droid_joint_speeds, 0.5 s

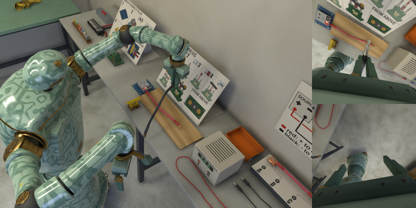R joints 137 49 -100 101 -109 128 -172, 457 -247 277, 0 0 -100, 0 -100 0, 110. L joints 131 30 -107 67 157 -125 -45, 581 241 272, 1 1 -100, 84 -54 0, 12. Torso joints 272. Base. Camera 606 -683 1112, -8 68 -73, 99 15 3

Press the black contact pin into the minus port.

[0.00, 0.00, 0.00, 0.00, 0.00, 0.00, 0.00, 0.00, 0.20, 0.12, -0.35, 0.12, 0.06, 0.20, 1.05, 1.00, 0.000, 0.000, 0.000, 0.000]
